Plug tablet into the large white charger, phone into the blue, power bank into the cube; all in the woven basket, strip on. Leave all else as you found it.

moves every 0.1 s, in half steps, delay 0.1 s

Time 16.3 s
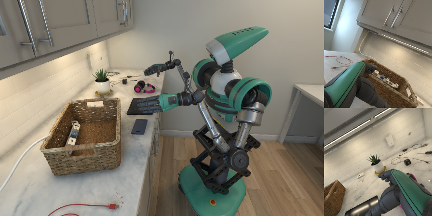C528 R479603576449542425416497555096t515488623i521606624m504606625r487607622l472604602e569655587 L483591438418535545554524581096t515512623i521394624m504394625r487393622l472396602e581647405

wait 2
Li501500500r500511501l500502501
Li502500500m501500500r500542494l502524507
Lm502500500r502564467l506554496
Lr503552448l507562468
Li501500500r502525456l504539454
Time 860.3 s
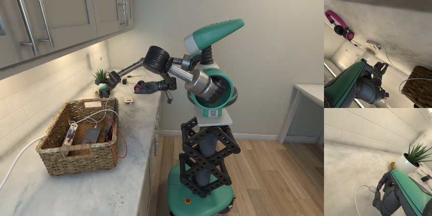C528 R400633527486599494430495572000t517535606i519555608m507544568r490541561l478540555e491568565 L460608507407499463534456417020t515478625i516428626m507457574r490460566l479461560e492547442

R515422500500482500500 L496480500517526490500e508508413
R525450502501468497500 L496480500517526490500
R529470506501462497500 L495478503518528492500
R530480508499462498500 L493480503516528492500
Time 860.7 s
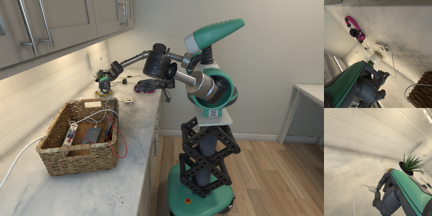C528 R405621527489599492418495557000t517535606i519555608m507544568r490541561l478540555e494561574 L458604508402509482514465407020t515478625i516428626m507457574r490460566l479461560e495548423

R531484505499462498500 L492480502515526491500
R531486505499462498500 L492480502517526490500
R531486505500462496500 L494480501518528492500
R529484506500462496500e526494547 L494482501518528492500
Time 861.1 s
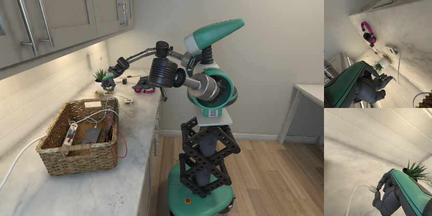C528 R411619528492599490407497535000t517535606i519555608m507544568r490541561l478540555e498560584 L457601509401516500496475403020t515478625i516428626m507457574r490460566l479461560e499550412

R529484504501462497500e526492541 L492482502517526490500
R529486506499462498500e526496541 L490480502517526490500
R531486505499462498500e522504538 L490480502517528490500
R531484505501460497500 L490480502518528492500
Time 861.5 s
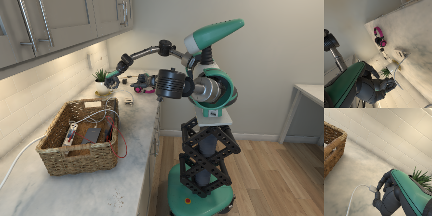C528 R418615529498599488400499504000t517535606i519555608m507544568r490541561l478540555e505559595 L455596510405522524473490404020t515478625i516428626m507457574r490460566l479461560e507557397

R531488505500460496500 L492482502518526492500
R529486504498462496500 L492482502518526492500
R529486506499462498500 L490482502517528490500
R530484504501462497500 L490482502517528490500
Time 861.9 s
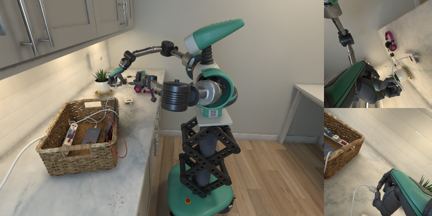C528 R425612530503599488403501476000t517535606i519555608m507544568r490541561l478540555e509561602 L453593512414523545455505411020t515478625i516428626m507457574r490460566l479461560e510566391

R530486504501462497500 L490480502518528492500
R531488505501462497500e513510518 L488482503518526492500
R531486505501460497500e511506515 L485488507516526492500
R530484504500460496500 L483498515516526492500e477556517
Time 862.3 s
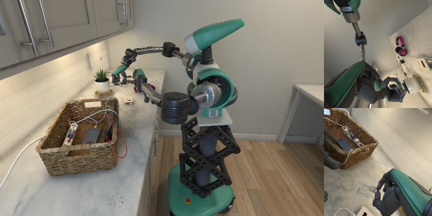C528 R431609531508599491413502450000t517535606i519555608m507544568r490541561l478540555e512563606 L451589513426521563439518423020t515478625i516428626m507457574r490460566l479461560e509576390

R529486506500462496500 L478524532513518494500
R527490505499464498500 L472546544507510497500
R517492503499476498500 L480534533504504498500
hold
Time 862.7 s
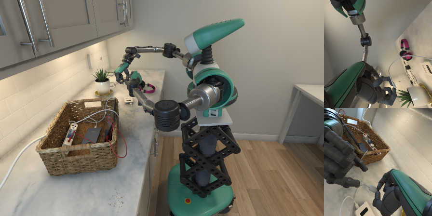C528 R437607532512599493428504431000t517535606i519555608m507544568r490541561l478540555e512566607 L446596520433520571433525430020t515478625i516428626m507457574r490460566l479461560e502586397

L503500501
hold
hold
hold
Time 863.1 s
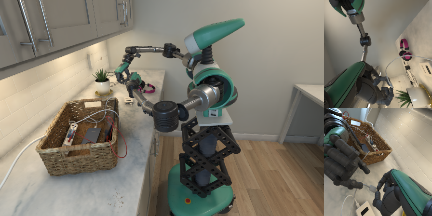C528 R437607532513599493428504430000t517535606i519555608m507544568r490541561l478540555e512566607 L447596520433520571433525430020t515478625i516428626m507457574r490460566l479461560e502586397

hold
R500500500
R500500500
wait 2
L491506509496500502500
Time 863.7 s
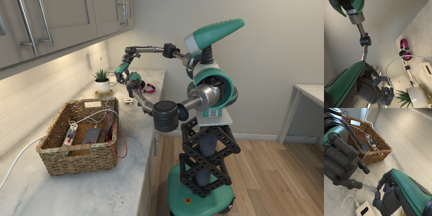C528 R437607532513599493428504430000t517535606i519555608m507544568r490541561l478540555e512566607 L446596520433520571433525430020t515478625i516428626m507457574r490460566l479461560e502586397

L482514519493500503500
L481518524491500504500
L481518524491500504500
L484516518
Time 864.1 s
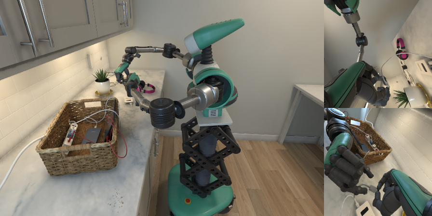C528 R437607532513599493428504430000t517535606i519555608m507544568r490541561l478540555e512566607 L442599525432522570433519429020t515478625i516428626m507457574r490460566l479461560e498584402

L491516513
L495512509
L496508506
hold
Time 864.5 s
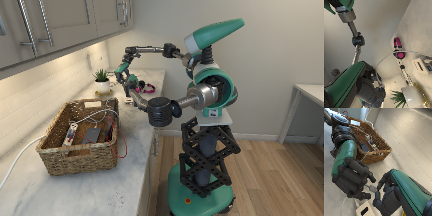C528 R437607532513599493428504430000t517535606i519555608m507544568r490541561l478540555e512566607 L441602527432522570433519429020t515478625i516428626m507457574r490460566l479461560e496586404

Rt502503499
hold
L500500500
hold
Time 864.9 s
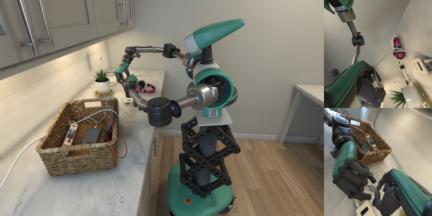C528 R437607532513599493428504430000t518535606i519555608m507544568r490541561l478540555e512566607 L441602527432522570433519429020t515478625i516428626m507457574r490460566l479461560e496586404

hold
L502500499
hold
L502502499
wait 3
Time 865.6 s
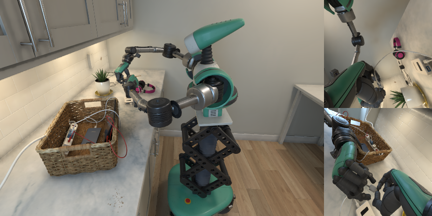C528 R437607532513599493428504430000t518535606i519555608m507544568r490541561l478540555e512566607 L441603527432522570433519429020t515478625i516428626m507457574r490460566l479461560e496586404

Lt500494500i500506500
hold
Li500506500
Lt500495500i500506500
Lt500495500i500506500
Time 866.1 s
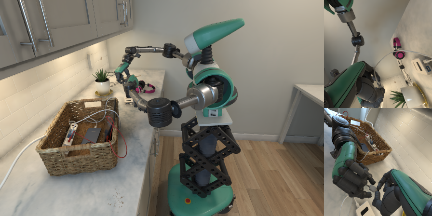C528 R437607532513599493428504430000t518535606i519555608m507544568r490541561l478540555e512566607 L441603527432522570433519429011t516472625i516435626m507457574r490460566l479461560e496586404

Li500506500
Lt499495500i500507500
Lt499500500i501507500
Lt500498499i501503499
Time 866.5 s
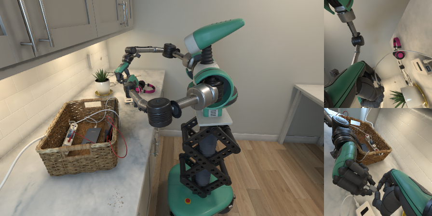C528 R437607532513599493428504430000t518535606i519555608m507544568r490541561l478540555e512566607 L441603527432522570433519429005t515469625i515441627m507457574r490460566l479461560e496586404

Lt501488497i502512496m500500499r500500499l500500499
Lt502478493i503520492m500500497r500500497l501500497
Lt502473490i504525489
Lm500500497r500500497l501499497
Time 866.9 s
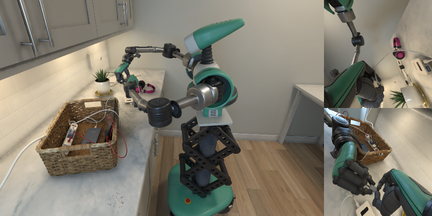C528 R437607532513599493428504430000t518535606i519555608m507544568r490541561l478540555e512566607 L441603527432522570433519429002t515467625i516443626m507457572r490460563l479461557e496586404

Lm500500497r500500497l501499497
Lt503475491m500500497
Li503525489m500500497r500500497l500500498
Lm500500497r500500497l500500498
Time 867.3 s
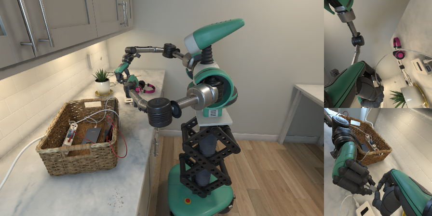C528 R437607532513599493428504430000t518535606i519555607m507544568r490541561l478540555e512566607 L441603527432522570433519429002t515466625i517442626m507457569r490460561l479460555e496586404

Rt500502499i500499500
Rt500500501i500499500 Lm500500497r500499498l500499498
Rt500499500i500501500
Rt500498500i500502500
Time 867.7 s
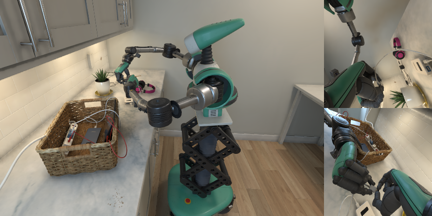C528 R437607532513599493428504430000t518535606i519555608m507544568r490541561l478540555e512566607 L441603527432522570433519429002t515466625i516442626m507456565r490459558l479459552e496586404

Rt500497500i500503500 Lm500499498r499499499l500499499
Rt500496500i499504500
Rt500492501i499510500m500500502r500500502l500500501
Rt499492500i498511500m500499503r500499503l500500502 Lm500499499r500499499
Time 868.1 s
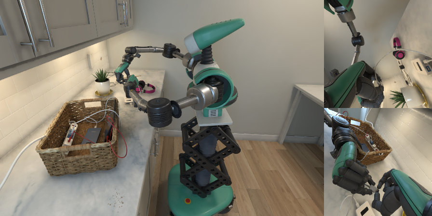C528 R437607532513599493428504430007t518530606i518560608m507544569r490541561l478540556e512566607 L441603527432522570433519429002t515466625i516442626m507455563r490459557l478458551e496586404

Rm500499504
Rm500500503r500499503l500500502
Rm500500503r500500502
hold
Rr500500501l501499501
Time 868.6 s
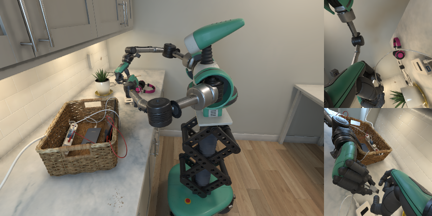C528 R437607532513599493428504430017t517524606i517569608m507544574r490540565l478540558e512566607 L441603527432522570433519429003t515466625i516442626m507455563r490458556l478458551e496586404

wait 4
R502498499
hold
hold
hold
R497496503
R491492509
R483486517
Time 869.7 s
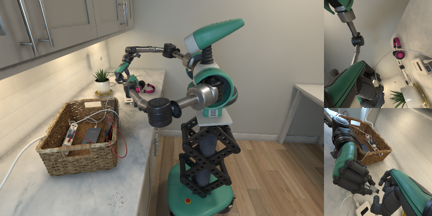C528 R436606533513599493428504431017t517524606i517569608m507543574r490540566l479539559e512565607 L441603527432522570433519429003t515466625i516442626m507455563r490458556l478458551e496586404

R475482523
R466474531
R463470535
R474480525
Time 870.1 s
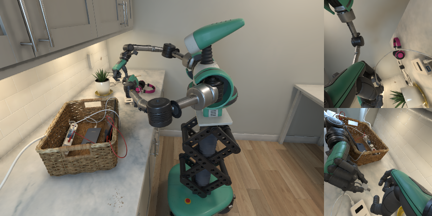C528 R430602538513599493428504431017t517524606i517569608m507543574r490540566l479539559e510565605 L441603527432522570433519429003t515466625i516442626m507455563r490458556l478458551e496586404

R491492509
hold
hold
hold
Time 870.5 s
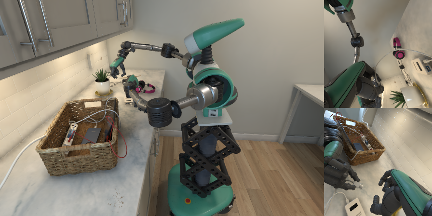C528 R428600540513599493428504430017t517524606i517569608m507543574r490540566l479539559e510565604 L441603527432522570433519429003t515466625i516442626m507455563r490458556l478458551e496586404

Rt501498504i500504506m499500504
Rt501489514i501515515m498505523
Rt500475518i502528517m498524542
Rt498468512i506528510m501555544
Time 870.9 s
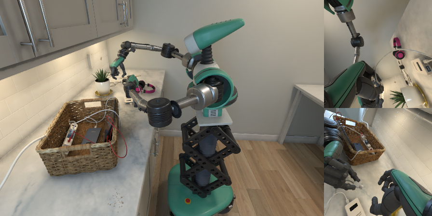C528 R428600540513599493428504431038t518513620i518587623m505547597r490540566l479539559e510565604 L441603527432522570433519429003t515466625i516442626m507455563r490458556l478458551e496586404

Rt499476504i505519501m502554528
Rt498487499m501540509
R500500500t499495499i502504499m500518500
hold
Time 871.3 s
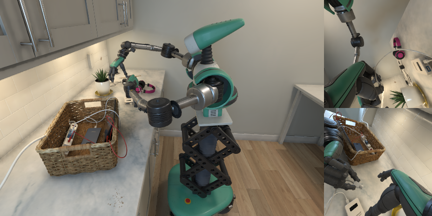C528 R428600540513599493428504431096t516490624i523605624m506602626r490540566l479539559e510565604 L441603527432522570433519429003t515466625i516442626m507455563r490458556l478458551e496586404

hold
hold
Le498490501
Le496472502
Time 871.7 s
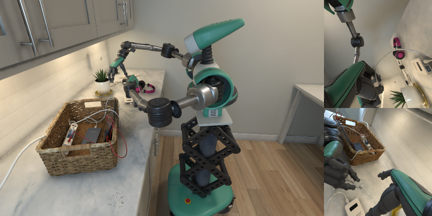C528 R428600540513599493428504431096t515488623i524606624m506607625r490540566l479539559e510565604 L441603527432522570433519429003t515466625i516442626m507455563r490458556l478458551e496586404

Le496464502
Re503492501 Le497464503
L502500499e499466503
Le498462505
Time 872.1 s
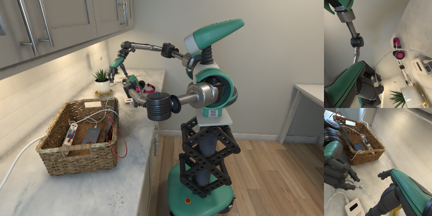C528 R428600540513599493428504431096t515488623i524606624m506607625r490540566l479539559e510564604 L441603527432522570433519429003t515466625i516442626m507455563r490458556l478458551e496578405

Le496460511
Le497458512
Rt500506501i500498500m500498500 L500500500500498500500e499458512
R506510504503506503500t500509501i500493501m500492500 L497504495496490491500e503466505
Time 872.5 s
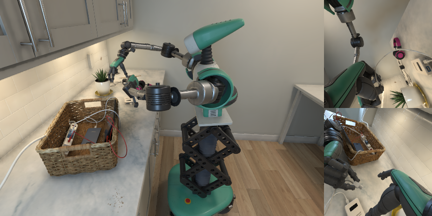C528 R428600540513599493428504431096t515489623i524605624m506606625r490540566l479539559e510564604 L441603527432522570433519428003t515466625i516442626m507455563r490458556l478458551e495570407

R511522506507512506500t500509501i500488501m500488500 L493506490493484481500
R514526507508514507500t500507500i500493500m500488500 L492506488491478476500
R514528507508514507500t500506500i500494500m500495500 L492510488490476474500
R512528508507514506500t500503500i500499500 L491510486490478474500
